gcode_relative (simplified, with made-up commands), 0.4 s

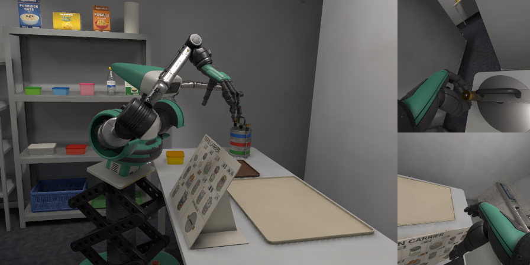R 494 -136 1170, 0 0 -100, 100 0 0, 96, tips 15 -12 123, 21 106 124, 4 106 125, -13 107 122, -28 104 102. L 286 771 964, 0 0 -100, -30 -96 0, 24, tips 16 -27 124, 24 -66 126, 6 -65 126, -9 -40 63, -21 -39 57. Base. Camera 866 -1206 1312, -38 90 -21, 92 39 3

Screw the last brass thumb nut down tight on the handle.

T2 G91 G1 X0.5 Y-0.2 Z-1.4 A0.0 B0.0 C-9.7 S5.7
T2 M100 (thumb) 1.2 -6.1 -1.6
T2 M100 (index) -0.3 3.9 -0.7
T2 M100 (middle) 0.1 2.9 -1.8
T2 M100 (ring) 0.0 0.0 -1.6
T2 M100 (little) -0.2 0.1 -1.7
M100 (base) 0.1 0.0 0.0
